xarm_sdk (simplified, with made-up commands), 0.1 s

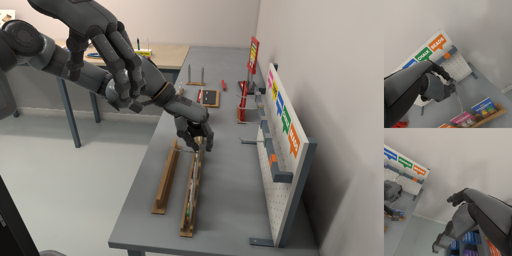R 540 22 486, 0 0 -100, 100 0 0, 96, tips 17 -13 122, 29 106 123, 6 107 125, -18 107 121. L 610 232 247, 15 3 -99, -95 -28 -15, 0, tips 28 -49 120, 26 -78 126, 6 -35 77, -12 -33 68. Base. Camera 809 -277 638, -32 78 -53, 92 39 1
right.set_servo_cartesian([539.8, 22.4, 486.2, -180.0, 0.0, 90.0])
right.set_gripper_position(850)
right.move_thumb(16.8, -12.7, 121.9)
right.move_index(29.1, 106.0, 123.5)
right.move_middle(5.6, 107.0, 124.6)
right.move_ring(-18.0, 106.8, 121.1)
left.set_servo_cartesian([609.9, 232.4, 247.0, -171.1, -0.7, -73.5])
left.set_gripper_position(0)
left.move_thumb(27.6, -48.6, 119.7)
left.move_index(26.4, -78.4, 125.9)
left.move_middle(5.6, -34.7, 76.7)
left.move_ring(-12.4, -33.0, 67.6)
base.move(0.0, 0.0, 0.0)

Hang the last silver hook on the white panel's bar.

right.set_servo_cartesian([539.7, 22.5, 486.2, -179.9, 0.0, 90.1])
left.set_servo_cartesian([658.2, 235.3, 270.8, -170.7, -1.3, -73.5])
left.move_thumb(27.8, -50.7, 118.8)
left.move_index(26.4, -75.5, 125.8)
left.move_middle(5.6, -35.3, 76.5)
left.move_ring(-12.9, -33.7, 68.3)
base.move(0.1, 0.0, 0.0)
